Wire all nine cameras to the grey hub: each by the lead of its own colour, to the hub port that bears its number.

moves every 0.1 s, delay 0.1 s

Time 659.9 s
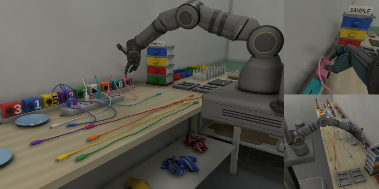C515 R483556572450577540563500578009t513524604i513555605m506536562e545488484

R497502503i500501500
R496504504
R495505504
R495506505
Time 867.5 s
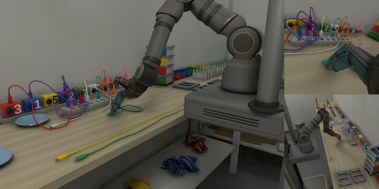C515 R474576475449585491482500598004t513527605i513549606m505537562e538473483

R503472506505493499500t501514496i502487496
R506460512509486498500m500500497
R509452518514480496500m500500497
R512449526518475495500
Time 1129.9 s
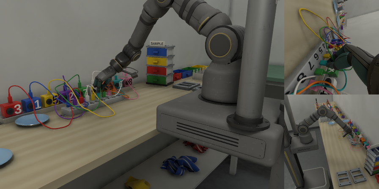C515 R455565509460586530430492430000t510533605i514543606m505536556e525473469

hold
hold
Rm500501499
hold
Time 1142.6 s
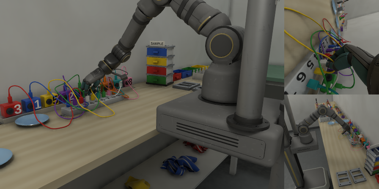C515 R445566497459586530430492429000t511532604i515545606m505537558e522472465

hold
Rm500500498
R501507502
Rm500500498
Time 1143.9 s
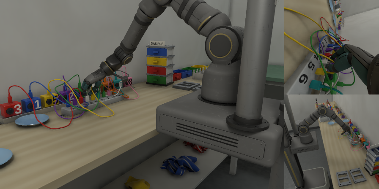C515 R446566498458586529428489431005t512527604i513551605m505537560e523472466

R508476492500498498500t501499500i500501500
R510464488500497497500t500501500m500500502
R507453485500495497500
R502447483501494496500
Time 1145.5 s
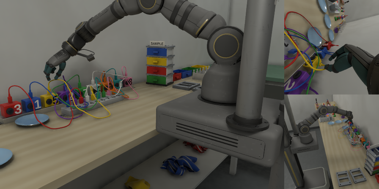C515 R415548486462587531437500423008t513525605i513554605m505536562e511478455

R488521507
R493515505
R497508503
hold
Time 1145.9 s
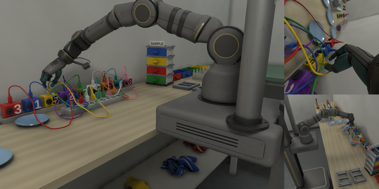C515 R411555488462587532437500423008t513525605i513554605m505536562e507488457

hold
hold
R500499502t500503500i500498500
R499499503t500505500i500496500
Rt500505500
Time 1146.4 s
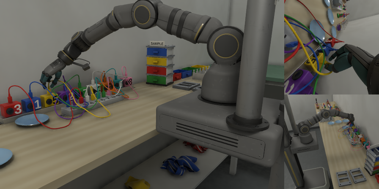C515 R411556488461587532437500423006t513526605i513553605m505536562e507489458

R500500502t500505500i501496500
Rt500505500i501496500
Rt500505500i501496500
R500502500i500496500
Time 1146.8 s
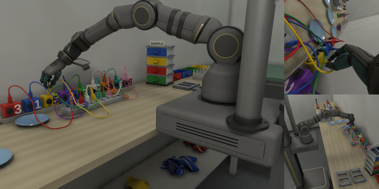C515 R410556489461587532437500423000t513532605i514548605m505536562e507490458

R500503500t500504499i500497499
R499504500498503502500t501510497i501491497m500500498
R500505500496506503500t502516494i503486494m500500497
R500505500495508504500i503485494
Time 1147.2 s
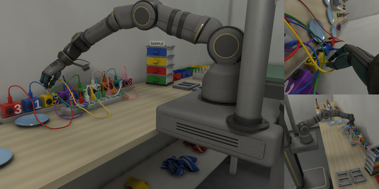C515 R410556489461586531436499423000t512533605i513547605m505537561e507490458

R501506501495508503500m500500497
R501507501496506503500m500500497
R501507501497504502500
R501507501498503501500m500500497
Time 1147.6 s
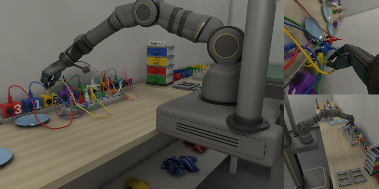C515 R410556489459586530430492429000t511534604i516547605m505537558e508488458

hold
hold
Rm500500498
hold
hold
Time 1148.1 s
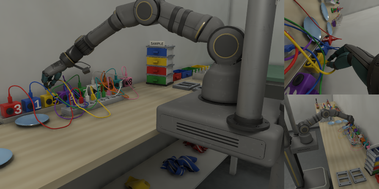C515 R410556488459586530429490430000t511534604i516547605m505537554e508487459

R501507502m500501499
hold
R501507503
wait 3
R501503501t503512495i501487495
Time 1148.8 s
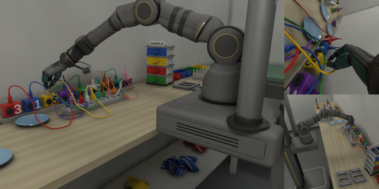C515 R410556489459586530429490430000t511535604i516547605m505538553e508487459

R501501501500500500500t502502498i499495498m500499504
R501500501t501491500i498505500m500500506
R502499500t501488500i498509500m500499508
R504493499t502488500i498510500m500500505
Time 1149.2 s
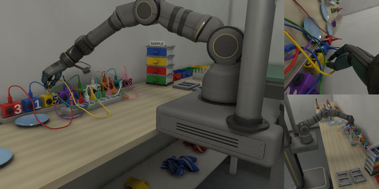C515 R410556489459586530429490430000t511532604i514548605m505537557e509487459

R506485496m500499503
R512470492500499499500i499502500m500500501
R519457489501499499500m500500501
R529448486501498499500t500501500e527451486
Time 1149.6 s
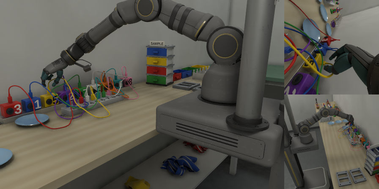C515 R412553488459586530429490430013t513521604i513557605m505536562e510483458

R539447486502497498500e535447485
R551454490502497498500t499502501
R561465496502497497500
R570478503502497497500
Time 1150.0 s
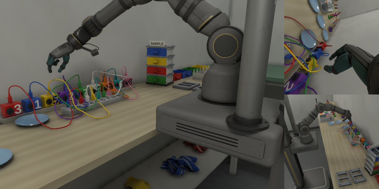C515 R422537484459586531431493428013t513522604i513557605m505536562e519467453

R575488509502496497500
R577496514
R578501519501496498500
R575506526501497497500
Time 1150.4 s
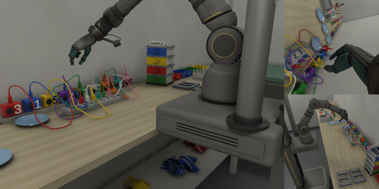C515 R443532485460586531433496426012t513522605i513557605m505536562e533455450

R572509532502497497500
R564511537502497497500
R556512539
R543510534
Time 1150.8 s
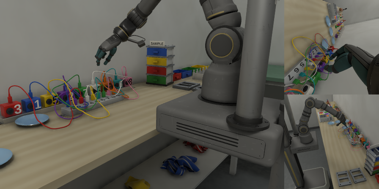C515 R468534495461586532436499423012t512522605i513557605m505536562e543452451

R531509527
R519505516
hold
hold
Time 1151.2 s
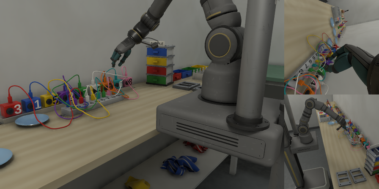C515 R477537503461587532436500423012t512522605i513557605m505536562e543452453

hold
hold
hold
hold
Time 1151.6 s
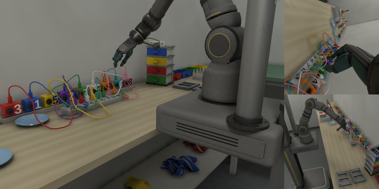C515 R478537504462587532436500423012t512522605i513557605m505536562e543453454

hold
hold
hold
hold
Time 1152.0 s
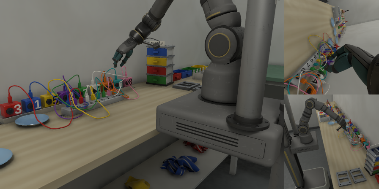C515 R478537504462587532436500423012t512522605i513557605m505536562e543453454

hold
hold
hold
hold
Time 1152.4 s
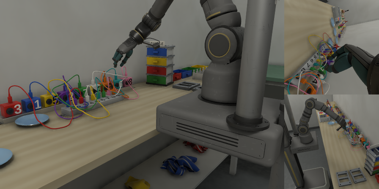C515 R478537504462587532436500423012t512522605i513557605m505536562e543453454

done
